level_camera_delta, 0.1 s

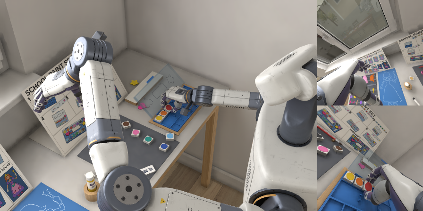R 29 1286 1331, -26 94 24, -75 -35 56, 25, tips 14 25 124, 24 64 126, 6 66 125, -10 43 56, -22 41 51. L -252 792 828, 0 100 0, 98 0 -21, 96, tips 15 12 123, 21 -106 124, 4 -106 125, -13 -107 122, -28 -104 102. Base. Camera 1310, -1 69 72, 100 1 0

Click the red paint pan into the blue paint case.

R501501499500500500502t500498500i500502500m500502500r500499500l501499500 L500500500 B500500500
